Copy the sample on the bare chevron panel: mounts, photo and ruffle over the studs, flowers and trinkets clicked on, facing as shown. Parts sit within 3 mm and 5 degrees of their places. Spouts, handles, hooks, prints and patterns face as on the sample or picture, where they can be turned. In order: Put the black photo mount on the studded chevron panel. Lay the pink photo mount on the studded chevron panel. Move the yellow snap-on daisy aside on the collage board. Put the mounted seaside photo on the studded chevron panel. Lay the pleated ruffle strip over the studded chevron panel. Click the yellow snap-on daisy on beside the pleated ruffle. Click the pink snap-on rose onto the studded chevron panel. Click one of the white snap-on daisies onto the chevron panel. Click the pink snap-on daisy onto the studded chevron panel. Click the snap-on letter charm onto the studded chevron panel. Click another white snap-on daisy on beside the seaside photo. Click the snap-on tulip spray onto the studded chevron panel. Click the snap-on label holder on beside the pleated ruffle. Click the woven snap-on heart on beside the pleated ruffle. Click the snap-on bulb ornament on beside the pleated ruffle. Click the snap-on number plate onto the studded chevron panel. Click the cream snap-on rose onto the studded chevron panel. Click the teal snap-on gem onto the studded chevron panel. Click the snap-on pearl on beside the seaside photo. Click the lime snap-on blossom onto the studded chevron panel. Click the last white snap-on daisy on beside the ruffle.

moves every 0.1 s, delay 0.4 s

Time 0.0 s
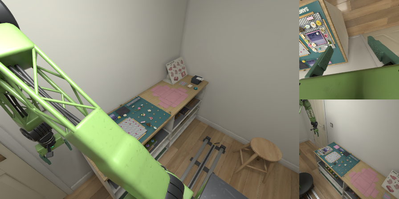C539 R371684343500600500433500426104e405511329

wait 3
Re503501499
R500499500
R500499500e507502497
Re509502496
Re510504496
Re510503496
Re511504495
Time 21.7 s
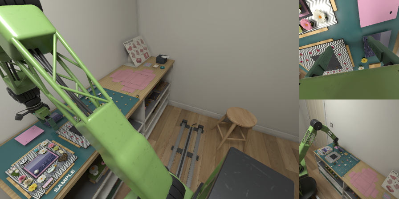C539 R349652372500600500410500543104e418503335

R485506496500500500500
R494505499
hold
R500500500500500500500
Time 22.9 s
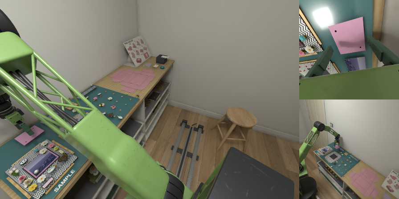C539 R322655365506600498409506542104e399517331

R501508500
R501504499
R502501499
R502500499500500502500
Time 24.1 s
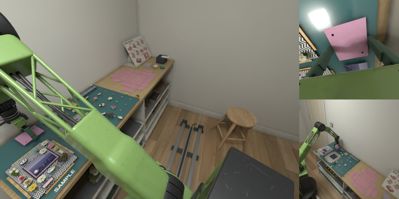C539 R322663364501600500410501543104e398519332

hold
hold
hold
R500500500500500500494
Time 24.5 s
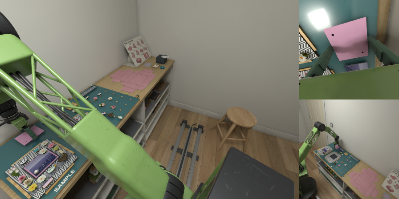C539 R322663364500600500410500543102e398519332

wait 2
R502494501
R506488502
R518480504
R532477507
R547483510
R555493513
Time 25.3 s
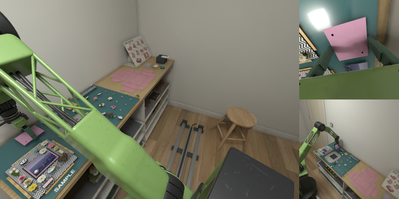C539 R323662364500600500410500543101e399518332

R560499514
R562499514
R562500514
R561500514
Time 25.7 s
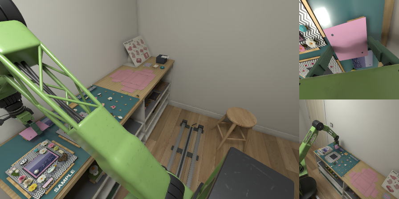C539 R335654367499600500410499543101e409509332

R561500514
R560500514
R554503512
R544505509
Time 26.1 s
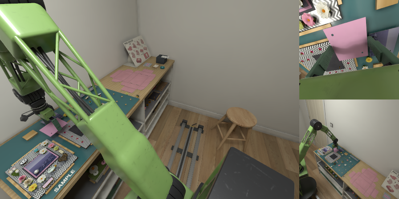C539 R361654373499600500410500543101e423500337

R528507506
R515507504
R505505501
R502503500
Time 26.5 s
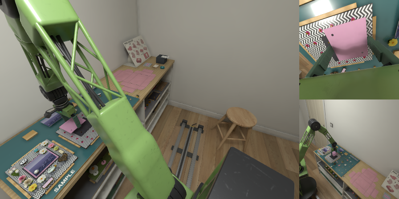C539 R386654379499600500410499543101e436494341

R500501500
hold
hold
hold
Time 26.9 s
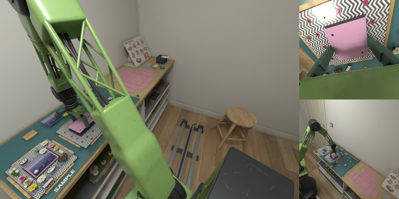C539 R394657381500600500410500543101e439494344

R500504500
R500508500
R500509501
R500506500
R500505500
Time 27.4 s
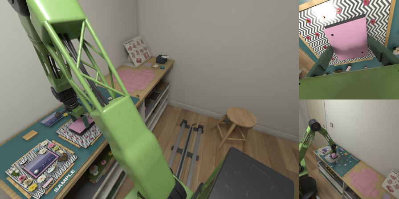C539 R394657381500600500410500543101e439494344

R500505500
R500504500
R500503500
hold
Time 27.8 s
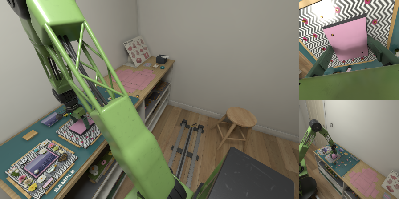C539 R394661381500600500410500543101e437496346

hold
hold
R500500500500500500510
hold
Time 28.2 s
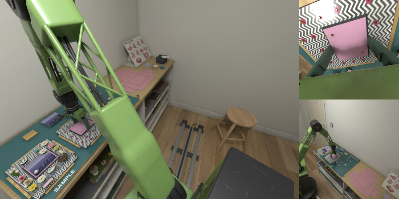C539 R394662381500600500410500543101e436497347

hold
hold
hold
hold
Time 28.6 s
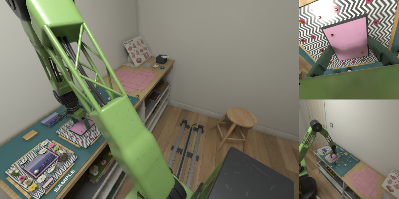C539 R394662381500600500410500543104e436497347

R499494501
R496487502500501500490
R487481508500504500460
R475479515500507500460
R462486523500510500460
R453495528500512500462
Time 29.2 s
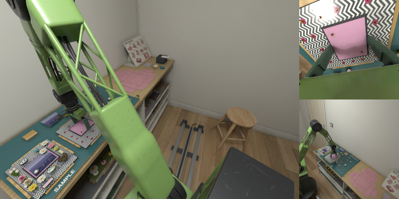C539 R394661381500600500410500543104e436497346

R448501532500514500500
R448501532500514500500
R453505529500512501500
R461510524501510501500
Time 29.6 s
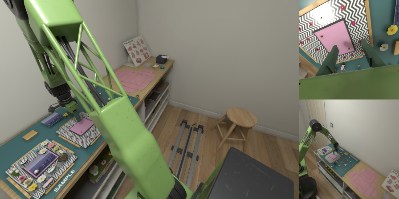C539 R381654389500600500415500553058e436496345

R476510515501507501500
R487509507
R496506503500501500500
R499503501500501500500
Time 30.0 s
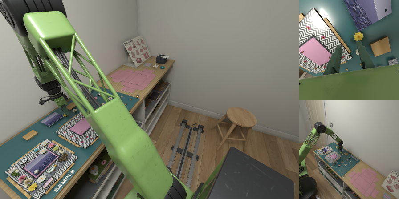C539 R361655401500600499427501568042e425507352

R500501500
hold
hold
hold
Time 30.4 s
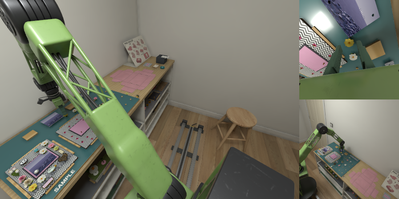C539 R356659404501600500430501572042e419512355

hold
R500505500
R500511500500501500500
R499515500
R500514500
R500511500
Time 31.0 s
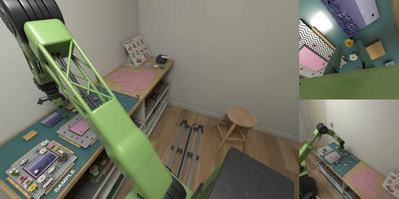C539 R356659404500600500431500572042e419512355

R500508500
hold
hold
R500500500500500500482
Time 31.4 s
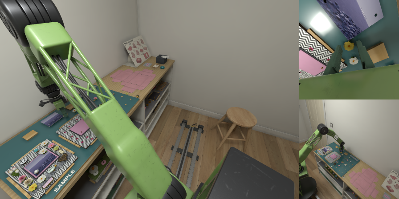C539 R355664404500600500431500573042e417515357

hold
hold
hold
hold
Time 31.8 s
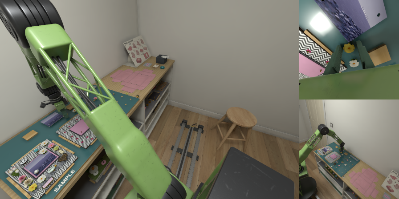C539 R355666404500600500431500573042e416516358

hold
R500495500
R500489500
R500479501
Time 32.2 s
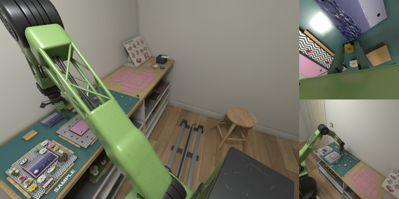C539 R355666404500600500431500573029e416516358

R499474503500501500500
R499478505
R498488508500502500500
R497500510500503500500
R497508511500503500500
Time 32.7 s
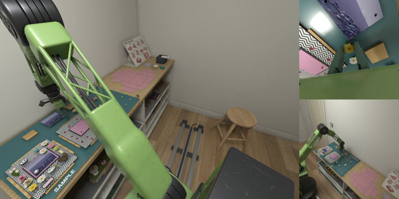C539 R355661405500600500431500573029e418514356

R497516510500503500500
R498520508
R499517504500501500500
R499512502
